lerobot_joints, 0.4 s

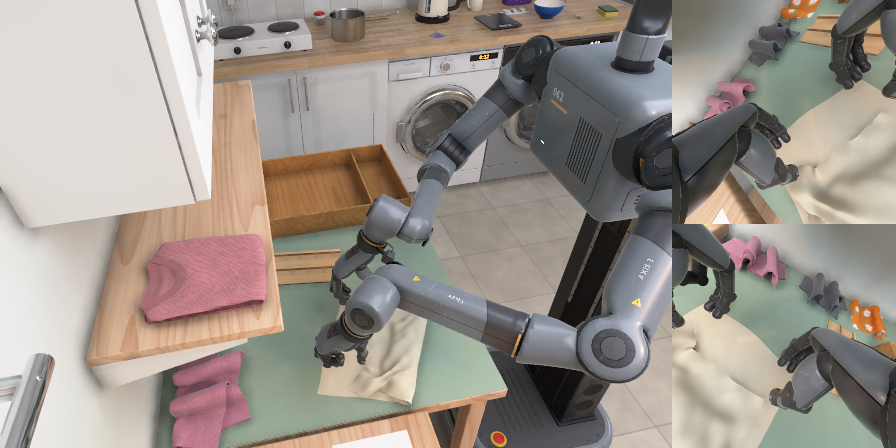R joints 34 17 -53 92 16 -84 77, 554 20 884, -19 16 -97, 95 -21 -22, 35, tips 17 21 123, 26 73 125, 6 73 124, -15 73 121. L joints 34 40 -41 90 49 -68 17, 604 170 883, -25 4 -97, -88 42 24, 35, tips 17 -21 123, 26 -72 125, 6 -73 125, -13 -41 67. Torso joints 736. Base. Camera 681 720 1699, -9 -76 -64, -99 16 -5
{"right_j1.pos": 33.9, "right_j2.pos": 17.2, "right_j3.pos": -53.1, "right_j4.pos": 92.1, "right_j5.pos": 15.5, "right_j6.pos": -84.1, "right_j7.pos": 76.6, "right_grip.pos": 37, "right_thumb_x.pos": 16.6, "right_thumb_y.pos": 20.9, "right_thumb_z.pos": 123.3, "right_index_x.pos": 25.9, "right_index_y.pos": 72.6, "right_index_z.pos": 124.7, "right_middle_x.pos": 5.6, "right_middle_y.pos": 73.0, "right_middle_z.pos": 124.3, "right_ring_x.pos": -14.9, "right_ring_y.pos": 73.3, "right_ring_z.pos": 121.0, "left_j1.pos": 33.7, "left_j2.pos": 40.2, "left_j3.pos": -41.3, "left_j4.pos": 90.4, "left_j5.pos": 49.3, "left_j6.pos": -67.8, "left_j7.pos": 16.9, "left_grip.pos": 37, "left_thumb_x.pos": 16.7, "left_thumb_y.pos": -20.7, "left_thumb_z.pos": 123.4, "left_index_x.pos": 25.8, "left_index_y.pos": -72.4, "left_index_z.pos": 124.8, "left_middle_x.pos": 5.6, "left_middle_y.pos": -72.9, "left_middle_z.pos": 124.9, "left_ring_x.pos": -13.1, "left_ring_y.pos": -40.5, "left_ring_z.pos": 66.7, "t1.pos": 735.8, "forward.pos": 0.0, "left.pos": 0.0, "turn_left.pos": 0.0}

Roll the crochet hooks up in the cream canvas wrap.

{"right_j1.pos": 33.3, "right_j2.pos": 16.3, "right_j3.pos": -57.8, "right_j4.pos": 89.5, "right_j5.pos": 3.9, "right_j6.pos": -83.5, "right_j7.pos": 84.6, "right_grip.pos": 37, "right_thumb_x.pos": 16.7, "right_thumb_y.pos": 20.5, "right_thumb_z.pos": 123.3, "right_index_x.pos": 25.7, "right_index_y.pos": 72.4, "right_index_z.pos": 124.7, "right_middle_x.pos": 5.6, "right_middle_y.pos": 72.8, "right_middle_z.pos": 124.3, "right_ring_x.pos": -14.9, "right_ring_y.pos": 73.5, "right_ring_z.pos": 121.0, "left_j1.pos": 28.4, "left_j2.pos": 39.6, "left_j3.pos": -40.7, "left_j4.pos": 92.5, "left_j5.pos": 40.6, "left_j6.pos": -57.0, "left_j7.pos": 21.5, "left_grip.pos": 37, "left_thumb_x.pos": 16.9, "left_thumb_y.pos": -20.9, "left_thumb_z.pos": 123.5, "left_index_x.pos": 25.7, "left_index_y.pos": -71.9, "left_index_z.pos": 124.7, "left_middle_x.pos": 5.6, "left_middle_y.pos": -72.7, "left_middle_z.pos": 124.9, "left_ring_x.pos": -13.4, "left_ring_y.pos": -40.5, "left_ring_z.pos": 66.8, "t1.pos": 735.7, "forward.pos": 0.0, "left.pos": 0.0, "turn_left.pos": 0.0}
